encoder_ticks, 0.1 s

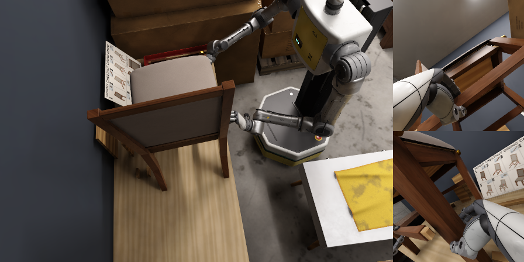R joints 0 34 -14 108 75 -33 32, 568 -202 181, 10 92 -37, 99 -11 0, 37, tips 14 24 134, 26 77 135, 7 77 135, -11 47 60. L joints 2 12 -39 90 31 47 -31, 594 67 238, 96 -29 2, 4 5 -100, 21, tips 15 -31 134, 21 -68 135, 6 -68 135, -12 -67 131. Torso joints 684. Base. Camera 825 748 1598, -6 -44 -90, -93 34 -10
2046,2435,1889,3281,2906,1667,2413,37,14,24,134,26,77,135,7,77,135,-11,47,60,2073,2179,1609,3071,2401,2585,1695,21,15,-31,134,21,-68,135,6,-68,135,-12,-67,131,684,0,0,2048

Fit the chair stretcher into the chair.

2044,2438,1892,3281,2911,1667,2410,22,15,57,122,23,59,130,6,58,128,-11,47,60,2074,2183,1612,3070,2402,2586,1700,7,11,-77,111,22,-43,124,6,-55,130,-12,-60,128,684,0,0,2048
